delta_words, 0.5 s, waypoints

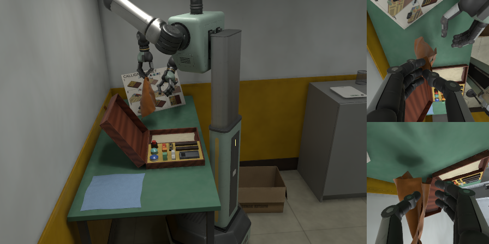R -155 668 1889, -31 69 -65, 88 -5 -48, 29, tips 0 -24 145, 23 23 146, 0 23 146, -23 23 146. L -243 529 1826, 1 100 -1, 99 -1 -13, 0, tips 0 -2 141, 23 -14 147, 0 -17 148, -23 -14 146. Base. Camera 858, -2 42 91, 100 4 0

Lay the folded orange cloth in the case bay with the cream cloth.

R left 16 up 6 away 6 tipnear 4 ccw 7 tipleft 5 open 1t500500500i500500500m500500500r500500500 L right 0 cw 13t500489492i500500500m500517494r500500500 B500500500
